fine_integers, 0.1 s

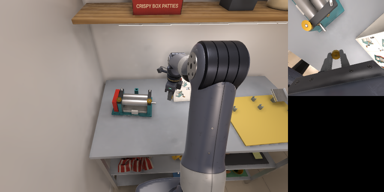R 553 -22 158, 0 0 -100, 89 -45 0, 25. Base. Head -3 46. Camera 22 150 718, 69 -3 -72, -5 -100 0
55257,-2155,15828,26713,16466,-31,2506,0,0,0,-471,8033

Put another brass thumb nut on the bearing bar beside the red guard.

57078,2713,16259,25892,17729,-44,1,-3,8,0,-475,8031
